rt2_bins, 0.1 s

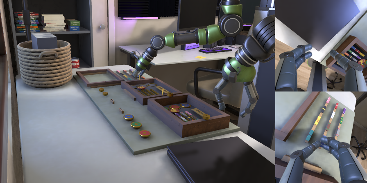R 240 -596 790, -26 -59 -76, -94 -4 35, 1, tips 0 -9 145, 12 7 146, -12 11 147. L 564 66 889, -1 0 -100, 8 -100 0, 47, tips 0 32 145, 12 -32 147, -12 -32 147. Base. Camera 1313 333 1196, -72 -61 -33, -66 75 2

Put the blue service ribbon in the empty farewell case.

0 135 136 138 134 124 127 255 128 128 128 128 128 128 128 128 128 128 128 128 128 128 128 160 128 128 128 128 128 128 128 128 128 128 128 128
